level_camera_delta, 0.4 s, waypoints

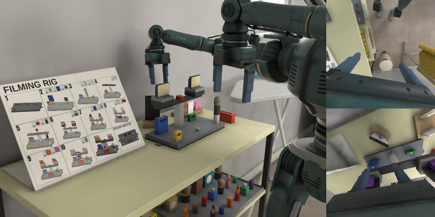R -12 307 1442, 9 98 -16, 72 4 69, 65. L 181 211 855, 0 100 0, 46 0 -89, 110. Base. Camera 534, 0 29 96, 100 -1 0

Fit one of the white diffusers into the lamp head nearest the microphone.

R562534649522477523509 L500500500
